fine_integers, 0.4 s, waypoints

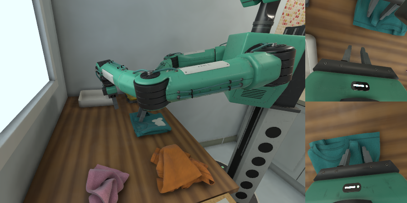R 551 140 803, 22 14 -97, 56 -83 0, 38. L 683 168 866, -17 -12 -98, -56 83 0, 29. Base. Camera 334 818 1227, 20 -89 -41, -96 -25 8
55105,14007,80277,-29074,-8983,-3899,3837,68345,16773,86554,8614,-28080,951,2933,0,0,0

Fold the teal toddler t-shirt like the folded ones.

55108,14052,80099,-29108,-8986,-3651,3836,68362,16791,86650,8615,-28080,952,2933,-8,-2,-3
